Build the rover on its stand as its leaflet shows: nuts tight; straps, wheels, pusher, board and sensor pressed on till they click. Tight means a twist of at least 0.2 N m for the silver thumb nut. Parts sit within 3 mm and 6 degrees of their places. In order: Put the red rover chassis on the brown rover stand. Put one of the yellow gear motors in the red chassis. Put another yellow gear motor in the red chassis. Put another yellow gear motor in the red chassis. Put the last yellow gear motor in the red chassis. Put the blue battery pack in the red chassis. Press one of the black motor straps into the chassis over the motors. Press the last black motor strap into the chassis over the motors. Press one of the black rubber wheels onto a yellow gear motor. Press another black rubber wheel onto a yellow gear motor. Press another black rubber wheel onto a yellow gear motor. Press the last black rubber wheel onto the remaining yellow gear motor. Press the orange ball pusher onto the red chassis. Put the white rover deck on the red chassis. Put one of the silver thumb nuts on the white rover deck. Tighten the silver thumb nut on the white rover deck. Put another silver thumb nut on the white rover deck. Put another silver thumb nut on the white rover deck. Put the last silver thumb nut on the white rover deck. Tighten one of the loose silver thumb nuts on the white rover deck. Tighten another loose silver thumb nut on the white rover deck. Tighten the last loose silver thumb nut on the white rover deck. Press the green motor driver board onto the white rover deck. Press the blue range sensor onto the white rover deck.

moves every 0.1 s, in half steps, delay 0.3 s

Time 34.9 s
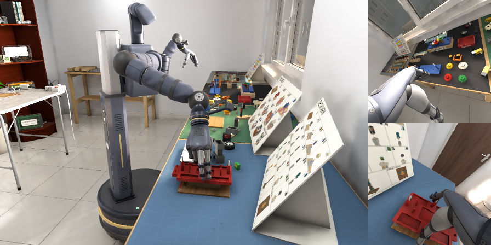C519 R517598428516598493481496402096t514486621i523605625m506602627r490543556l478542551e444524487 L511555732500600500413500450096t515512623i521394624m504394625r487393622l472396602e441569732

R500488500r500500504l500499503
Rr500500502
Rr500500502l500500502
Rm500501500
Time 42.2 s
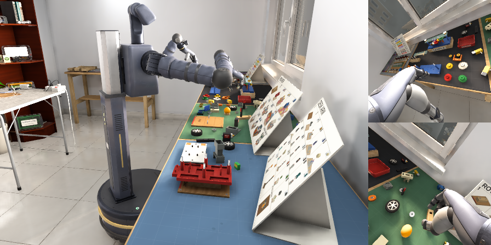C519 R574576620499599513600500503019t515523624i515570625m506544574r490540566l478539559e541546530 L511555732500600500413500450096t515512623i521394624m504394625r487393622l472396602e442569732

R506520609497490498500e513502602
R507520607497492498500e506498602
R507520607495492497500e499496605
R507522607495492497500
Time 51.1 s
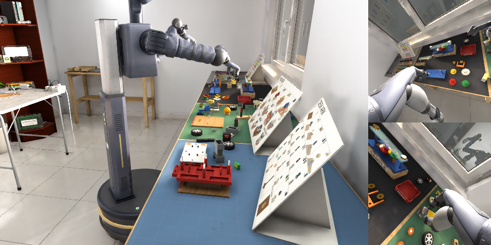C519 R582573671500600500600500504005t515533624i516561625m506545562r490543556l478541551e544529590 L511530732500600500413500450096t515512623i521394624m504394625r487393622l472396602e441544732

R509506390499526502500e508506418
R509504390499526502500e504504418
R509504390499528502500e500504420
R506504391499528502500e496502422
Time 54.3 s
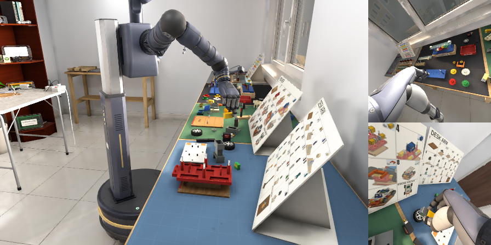C519 R548579508500600500531500405005t515533624i516561625m506545562r490543556l478541551e488491488 L511530732500600500413500450096t515512623i521394624m504394625r487393622l472396602e441543732

R457500429500514500500
R458500427500514500500e456480503
R458502427500514500500
R458502427498514499500
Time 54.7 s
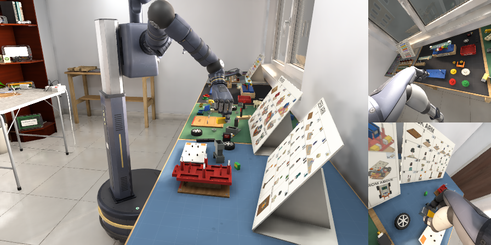C519 R538580490500600500519500402005t515533624i516561625m506545562r490543556l478541551e476481489 L511530732500600500413500450096t515512623i521394624m504394625r487393622l472396602e441543732

R458500427498516499500
R458502427500516500500
R457502429499514502500
R457500429499514502500
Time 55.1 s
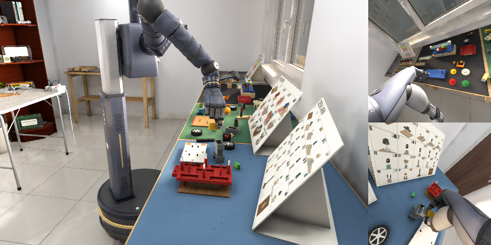C519 R529580476500600500509500400005t515533624i516561625m506545562r490543556l478541551e469478489 L511530732500600500413500450096t515512623i521394624m504394625r487393622l472396602e441544732

R458500427500514500500
R458502427500516500500
R458502427498516499500
R458504430498514499500
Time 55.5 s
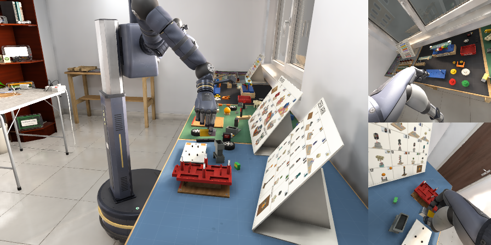C519 R519581458500600500497500400005t515533624i516561625m506545562r490543556l478541551e463476490 L511530732500600500413500450096t515512623i521394624m504394625r487393622l472396602e441544732

R461510434500514500500e491514495
R466520441499512502500
R478538463
R491554485500502500500
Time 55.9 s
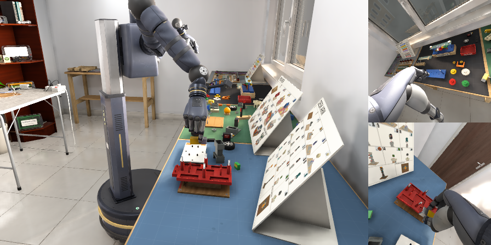C519 R510582443500600500485500401005t515533624i516561625m506545562r490543556l478541551e461477490 L511530732500600500413500450096t515512623i521394624m504394625r487393622l472396602e441544732

R499556497500502500500
R500548500
R500528500
hold
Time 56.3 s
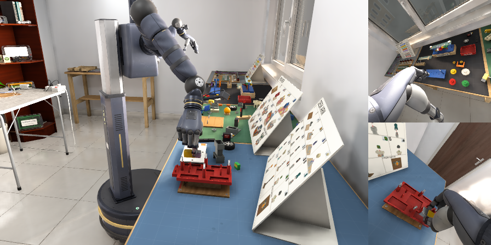C519 R507591437500600500482500402005t515533624i516561625m506545562r490543556l478541551e463482488 L511530732500600500413500450096t515512623i521394624m504394625r487393622l472396602e441544732

hold
hold
hold
hold
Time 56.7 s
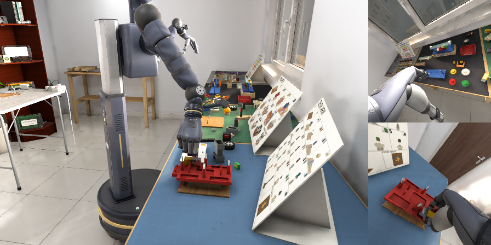C519 R507597437500600500482500402005t515533624i516561625m506545562r490543556l478541551e467486487 L511530732500600500413500450096t515512623i521394624m504394625r487393622l472396602e441544732

R502500501
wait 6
R497504501500498500500
R497510501500496500500
R499512502
R500512500
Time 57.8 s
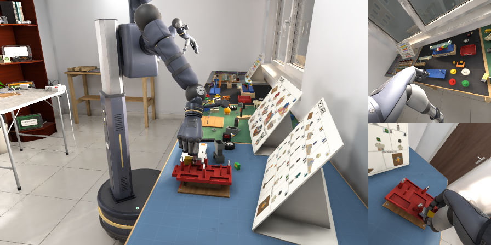C519 R507597438500600500482499402005t515533624i516561625m506545562r490543556l478541551e467486487 L511530732500600500413500450096t515512623i521394624m504394625r487393622l472396602e441544732

R498512499
R500510500
hold
hold
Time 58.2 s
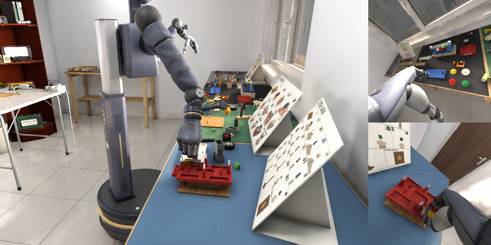C519 R507599438500600500484500401005t515533624i516561625m506545562r490543556l478541551e468488486 L511530732500600500413500450096t515512623i521394624m504394625r487393622l472396602e441544732

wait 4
Rt503516495i503484495
Rt500499500i500499500
Rt500499500i500501500
Rt500498500i500503500
Rt500497500i500504500
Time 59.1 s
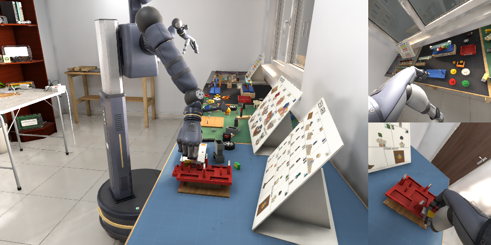C519 R507600438500600499484499401006t516532624i516562625m506545562r490543556l478541551e468488486 L511530732500600500413500450096t515512623i521394624m504394625r487393622l472396602e441544732

Rt500495500i500505500m500500502r500499502l500499501
Ri499506500m500498507r500496504l501498505
Ri499507500m500499508r500499505l500499504
Ri499506501m500499507r500499503l500499503
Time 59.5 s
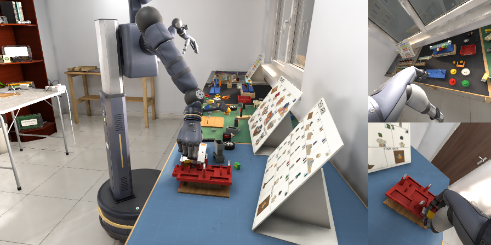C519 R507600438500600499484499401011t515529624i516564625m506545562r490543556l478541551e468488486 L511530732500600500413500450096t515512623i521394624m504394625r487393622l472396602e441544732

Ri499505501m500500505r500501504l500499504
R498488499m500500502l501499504
R498464499m500500502r500501503l501500504
R500444500i500497500r500500502
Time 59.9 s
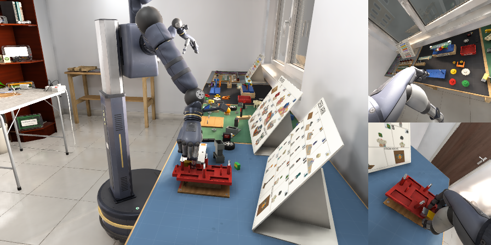C519 R507600438500600499484499401016t515525624i515570625m506543571r490541561l478540555e468488486 L511530732500600500413500450096t515512623i521394624m504394625r487393622l472396602e441544732

R499440502i501495500
R500456500r500499501
R500480500i500498500m500501501r500499501
hold
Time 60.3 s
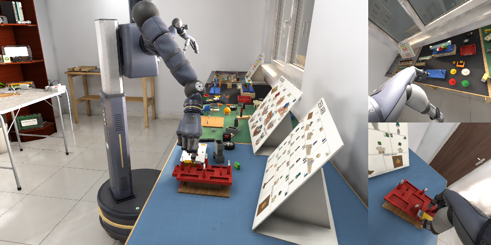C519 R506590438500600499483499401017t515525624i515571626m507543573r490541565l479539560e464481488 L511530732500600500413500450096t515512623i521394624m504394625r487393622l472396602e441544732

hold
hold
hold
hold
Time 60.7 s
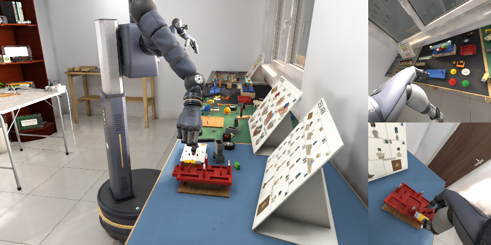C519 R507587438500600500484500401016t515525624i515569626m507544574r490540566l479539560e463480489 L511530732500600500413500450096t515512623i521394624m504394625r487393622l472396602e441544732

hold
R505490522500492500500t500498500i500501500
R511480547500486500500
R522482572500480500500
R535492592500474500500
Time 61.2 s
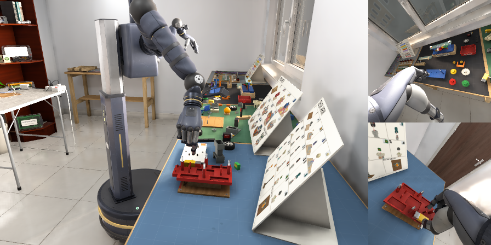C519 R507587438500600500484500401016t515525624i515569626m507544574r490540566l479539560e462479489 L511530732500600500413500450096t515512623i521394624m504394625r487393622l472396602e441544732

R544500597500472500500e497500501
R547502595500472500500e507508497
R550502594500472500500e515508495
R549500596502474501500
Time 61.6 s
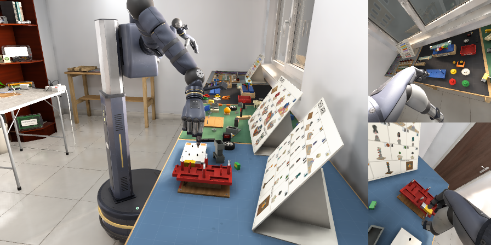C519 R511584453500600499499499400019t515523624i515570626m507544574r490540566l479539560e460476491 L511530732500600500413500450096t515512623i521394624m504394625r487393622l472396602e441544732

R549500596503474499500
R547500595501472498500
R547502595500472500500
R547502595500472500500
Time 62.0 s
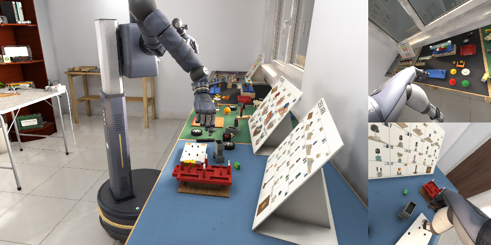C519 R522584473499600499519499402019t515523624i515570626m507544574r490540566l479539560e463477490 L511530732500600500413500450096t515512623i521394624m504394625r487393622l472396602e441544732

R547500595500472500500
R549500596502474501500
R546502596502474501500
R546502596500472500500
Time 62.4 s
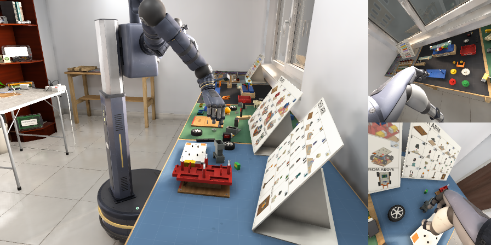C519 R533584494500600499540499408019t515523624i515570626m507544574r490540566l479539560e472482488 L511530732500600500413500450096t515512623i521394624m504394625r487393622l472396602e441544732

R544500597501472498500
R544500597501472498500
R540500600500470500500
R537500600500470500500
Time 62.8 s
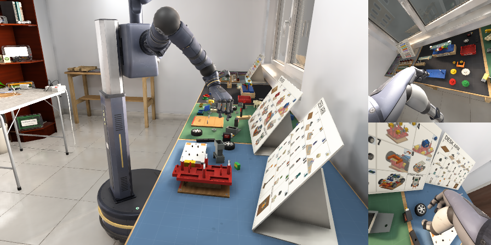C519 R543584515500600499558499418019t515523624i515570626m507544574r490540566l479539560e485490488 L511530732500600500413500450096t515512623i521394624m504394625r487393622l472396602e441544732

R534500601500470500500
R532500601502470501500
R528500604503470499500
R525500605501470498500
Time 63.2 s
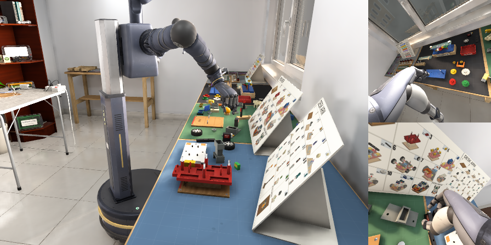C519 R553584540500600499576499435019t515523624i515570626m507544574r490540566l479539560e503504492 L511530732500600500413500450096t515512623i521394624m504394625r487393622l472396602e441544732

R521500604500468500500
R518500605500468500500
R513500604500468500500e557540556
R510500607501468498500
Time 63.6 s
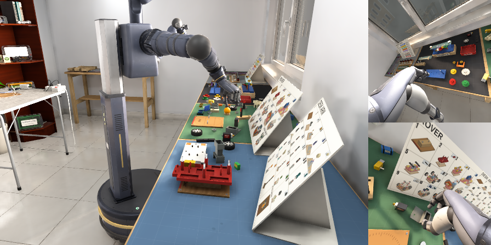C519 R559584560500600499588500452019t515523624i515570626m507544574r490540566l479539560e514513498 L511530732500600500413500450096t515512623i521394624m504394625r487393622l472396602e441544732

R505498606501468498500
R501500606500466500500
R498500607500466500500
R493500606502466501500e539522571
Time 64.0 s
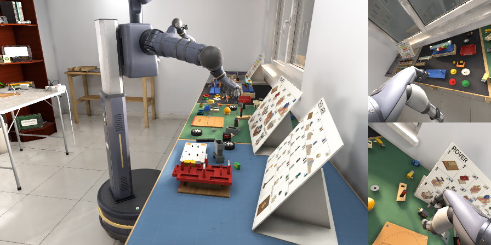C519 R562585586500600499597500477019t515523624i515570626m507544574r490540566l479539560e529525514 L511530732500600500413500450096t515512623i521394624m504394625r487393622l472396602e441544732

R487500605503466499500
R483498604501468498500
R478500604500468500500
R477500603502466501500e523512577
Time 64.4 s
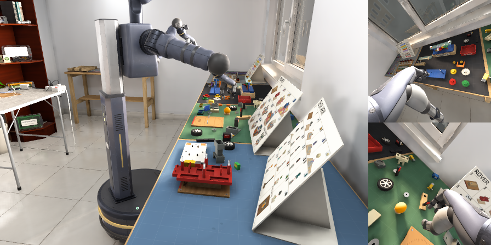C519 R562584610500600499600500503019t515523624i515570626m507544574r490540566l479539560e538531530 L511530732500600500413500450096t515512623i521394624m504394625r487393622l472396602e441544732

R474500604502466501500e519508575
R474498604501466498500e516510578
R472500603501466498500e511508577
R472500603502468501500e507506577
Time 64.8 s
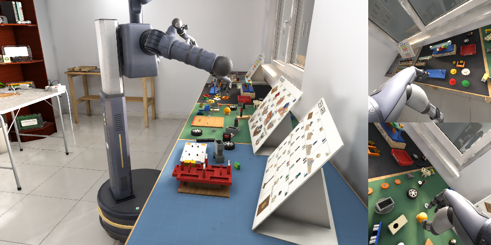C519 R557585630500600499597500525019t515523624i515570626m507544574r490540566l479539560e542534543 L511530732500600500413500450096t515512623i521394624m504394625r487393622l472396602e441544732

R472500603502468501500e503504579
R472500603500466500500e500502580
R473500601501466498500e496500580
R473504601503468499500e491500576
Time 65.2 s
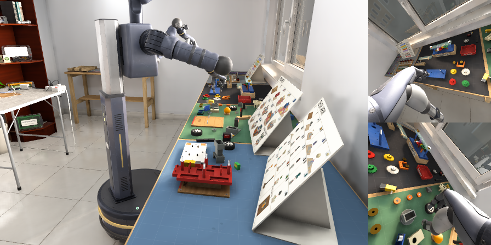C519 R551585656500600499586500551019t515523624i515570626m507544574r490540566l479539560e545535565 L511530732500600500413500450096t515512623i521394624m504394625r487393622l472396602e441544732

R480518598502468501500
R486534588502472501500
R495554565503480499500
R503568542501486498500
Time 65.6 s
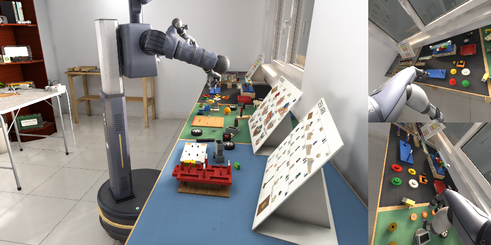C519 R546585676500600499572500569019t515523624i515570626m507544574r490540566l479539560e544535579 L511530732500600500413500450096t515512623i521394624m504394625r487393622l472396602e441544732

R505566519
R501552506502498501500
R500530500e496510500
hold
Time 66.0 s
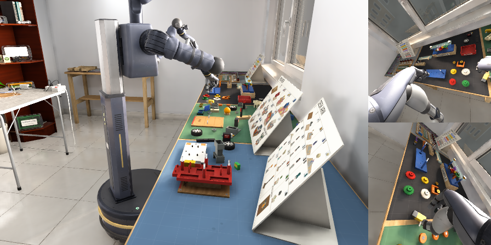C519 R544596691500600499559500581019t515523624i515570626m507544574r490540566l479539560e539540591 L511530732500600500413500450096t515512623i521394624m504394625r487393622l472396602e441544732

hold
R501500498
hold
hold
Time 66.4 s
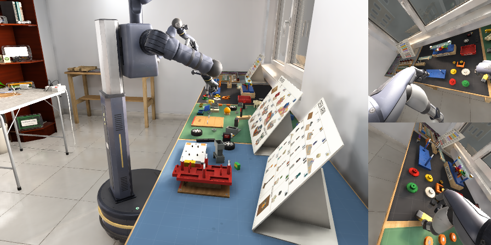C519 R544603692500600500558500581019t515523624i515570626m507544574r490540566l479539560e538542592 L511530732500600500413500450096t515512623i521394624m504394625r487393622l472396602e441544732

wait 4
R497500501
hold
hold
hold
R500516500
R500530500
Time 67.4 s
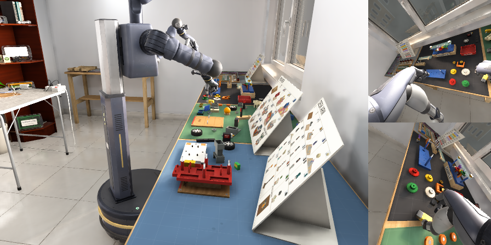C519 R544603692500600500559500581019t515523624i515570626m507544574r490540566l479539560e538542592 L511530732500600500413500450096t515512623i521394624m504394625r487393622l472396602e441544732

R499538497
R501534498
R500520500
hold
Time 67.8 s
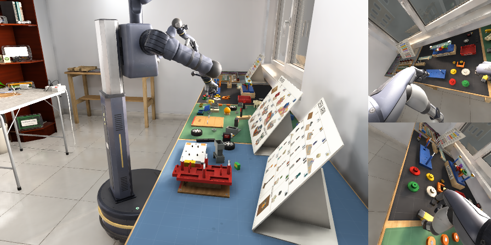C519 R544606692500600500559500581019t515523624i515570626m507544574r490540566l479539560e537544592 L511530732500600500413500450096t515512623i521394624m504394625r487393622l472396602e441544732

hold
hold
Rt500504500i500494500
hold
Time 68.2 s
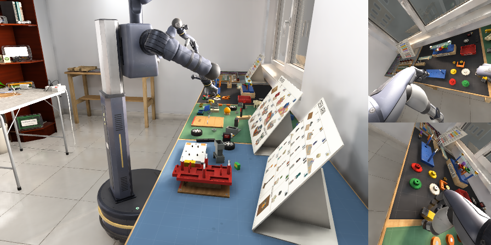C519 R544611692500600500559500581019t515523624i515570626m507544574r490540566l479539560e536546592 L511530732500600500413500450096t515512623i521394624m504394625r487393622l472396602e441544732

Rt500504500i500494499
Rt500504500i501493499
hold
Rt500503500i500496500
Rt500505499i500496499
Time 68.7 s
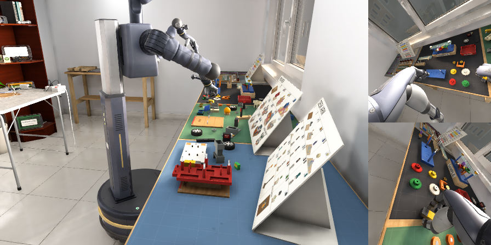C519 R544611692500600500559500581012t515527624i515564626m507544574r490540566l479539560e536546592 L511530732500600500413500450096t515512623i521394624m504394625r487393622l472396602e441544732

Rt501518494i502484493m500500497r500500498l500500498
Rt503529488i505473487r500500497
Rt504531486i506471485m500500497l501500497
Rt504531487i506470486m500500497r500500497
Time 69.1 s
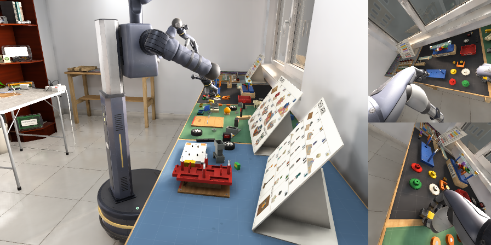C519 R544611692500600500559500581008t515529624i516560625m507544574r490540566l479539560e536546592 L511530732500600500413500450096t515512623i521394624m504394625r487393622l472396602e441544732

Ri505470485m500500497r500500497l501501497
Ri506470485m500500497
R500498500m500500497r500500497l500500498
R500494500m500500497l500500498
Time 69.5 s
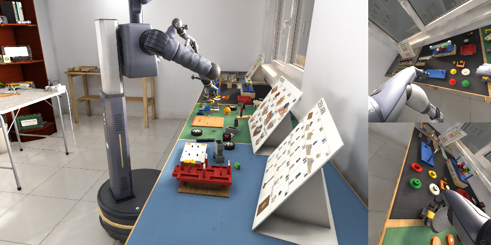C519 R544611692500600500559500581006t515531624i516560625m507544570r490540562l479539557e536546592 L511530732500600500413500450096t515512623i521394624m504394625r487393622l472396602e441544732

R500490500m500500497r500501497l500500498
R500482500
R500468500m500500497l500501498
R501456498
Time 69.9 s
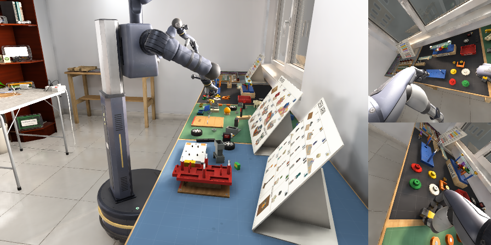C519 R544610692500600500559500581006t515531624i516559625m507544566r490541558l479540553e536546592 L511530732500600500413500450096t515512623i521394624m504394625r487393622l472396602e441544732

R498454499m500501498r499501499e514474497
R500466500
hold
R500496500
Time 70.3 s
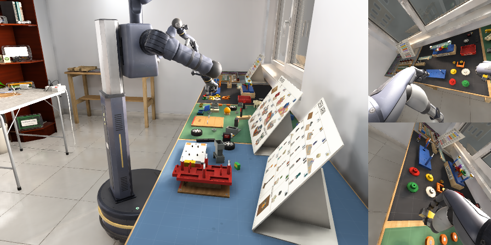C519 R544601692500600500559500581006t515531624i516559625m507545563r490542557l479541551e538542592 L511530732500600500413500450096t515512623i521394624m504394625r487393622l472396602e441544732

hold
hold
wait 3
R498476499
R498448496
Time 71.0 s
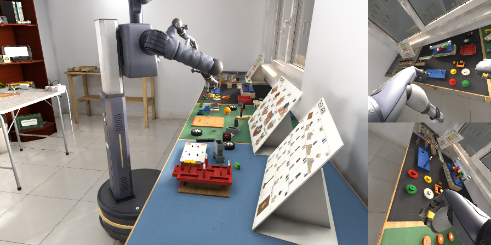C519 R544599692500600500559500581006t515531624i516559625m507545563r490542557l478541551e539541592 L511530732500600500413500450096t515512623i521394624m504394625r487393622l472396602e441544732

R491426485
R482420468
R470430449e523468458
R461448434e521474450
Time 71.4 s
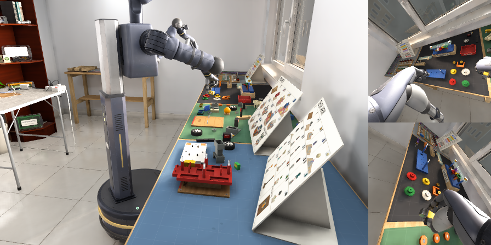C519 R544592691500600500559500581006t515531624i516559625m507545563r490542557l478541551e540539591 L511530732500600500413500450096t515512623i521394624m504394625r487393622l472396602e441544732

R462468437
R471482452
R483494473
hold
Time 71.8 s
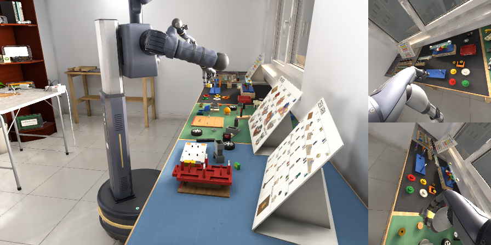C519 R537579680500600501559499581006t515531624i516559625m507545563r490542556l478541551e544533582 L511530732500600500413500450096t515512623i521394624m504394625r487393622l472396602e441544732

R498500499
hold
hold
R500500500 B500500497
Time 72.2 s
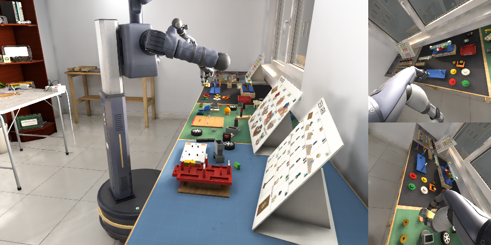C519 R534577675500600500559500581006t515531624i516559625m507545563r490542556l478541551e545532577 L511530732500600500413500450096t515512623i521394624m504394625r487393622l472396602e441544732

B500500490
B500500481
B500500472
R502500497 L502500497 B500500465
B500500458
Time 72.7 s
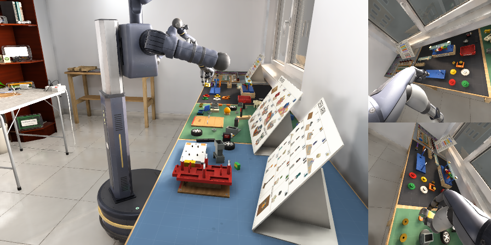C519 R535577673500600500560500580006t515531624i516559625m507545563r490542556l478541551e545532574 L513530731500600500412500452096t515512623i521394624m504394625r487393622l472396602e445544732

B500500452
L501500498 B500500446
B500500441
B500500435
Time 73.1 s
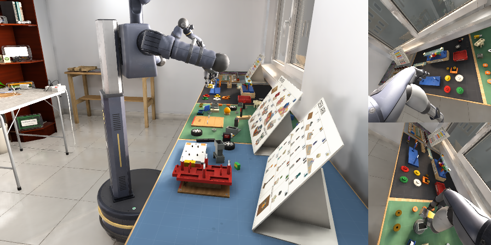C519 R542577660500600500569500573006t515531624i516559625m507545563r490542556l478541551e540532559 L527530719500600500407500462096t515512623i521394624m504394625r487393622l472396602e460544728

R499498497 B500500430
L499498497 B500500426
B500500424
R501500498 B500500421
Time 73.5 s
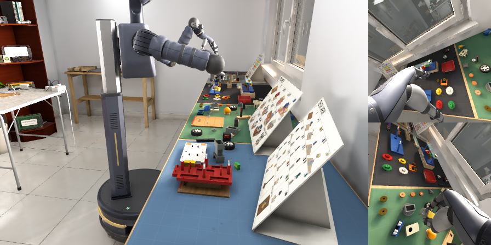C519 R549577640500600500579500561006t515531624i516559625m507545563r490542556l478541551e532532543 L544530701500600500403500478096t515512623i521394624m504394625r487393622l472396602e477544722

B500500419
B500500418
B500500417
B500500417
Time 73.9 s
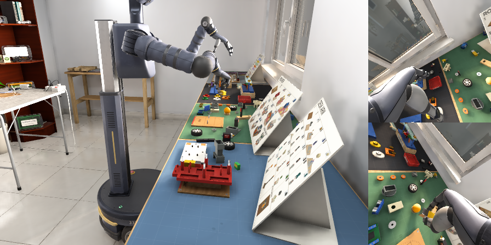C519 R554577606500600500593500538006t515531624i516559625m507545563r490542556l478541551e509532514 L565530666500600500400500504096t515512623i521394624m504394625r487393622l472396602e509544701

B500500419
B500500421
B500500423
B500500427
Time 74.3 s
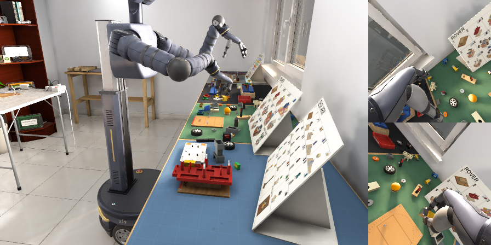C519 R550577577500600500599500516006t515531624i516559625m507545563r490542556l478541551e490532500 L574530634500600500403500526096t515512623i521394624m504394625r487393622l472396602e525544683

B500500431
B500500436
B500500441
B500500447
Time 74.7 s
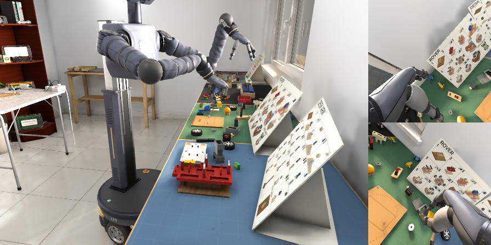C519 R540577548500600500600500493006t515531624i516559625m507545563r490542556l478541551e463532487 L577530598500600500412500548096t515512623i521394624m504394625r487393622l472396602e540544657

L501500503 B500500453
R501500503 B500500460
B500500467
B500500474
